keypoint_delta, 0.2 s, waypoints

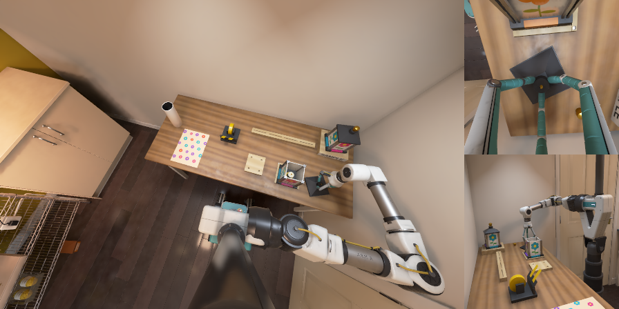R 543 969 175, 0 100 0, 78 0 63, 31, tips 0 -22 199, 18 11 199, -19 11 199. Base. Camera 1871, -1 93 36, 100 1 0

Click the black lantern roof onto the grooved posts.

R500487501510501509487501490t500510497i487492495m515492495 B500500500
